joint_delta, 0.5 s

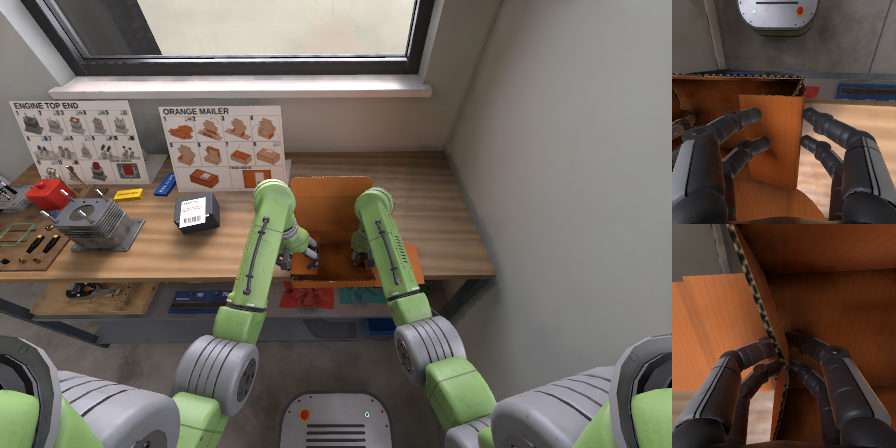R joints -14 -5 56 55 49 -134 -26, 507 -93 866, 3 0 -100, 1 100 0, 0, tips 18 -2 144, 18 4 144, -18 5 145, -18 -9 145. L joints -11 -25 86 50 58 -140 -24, 464 102 933, 3 -8 -100, 0 100 -8, 44, tips 19 28 146, 18 -32 142, -18 -23 141, -18 28 146. Torso joints 721. Base. Head 0 52. Camera 95 -3 1561, 62 0 -78, 0 -100 0

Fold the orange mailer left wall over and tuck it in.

R500498505498503496502500t500505498i500488495m500487495r500515495 L499497504499499500500456t500466488i500542490m500537489r500456481 T499 B500500500
